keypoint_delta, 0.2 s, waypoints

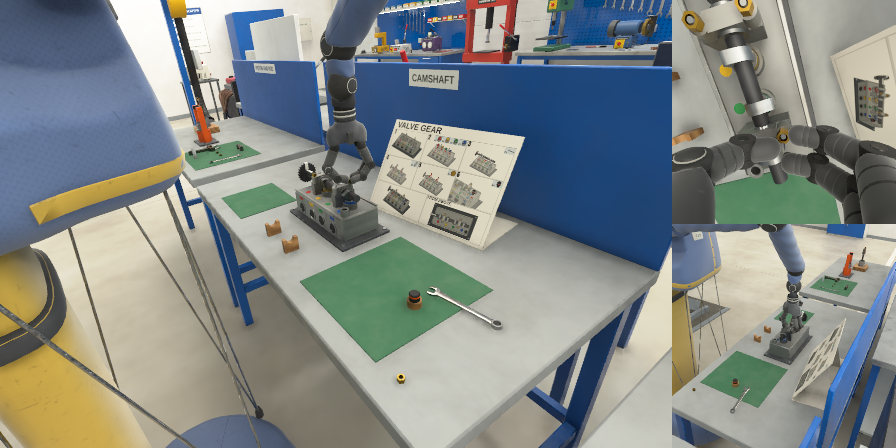R 4 388 976, 0 100 0, 97 0 22, 3, tips 0 -15 159, 15 13 161, -15 8 159. Camera 539, -5 47 88, 100 10 0

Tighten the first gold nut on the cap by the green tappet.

R497500501505500509496500491t500508496i500492496m500498499
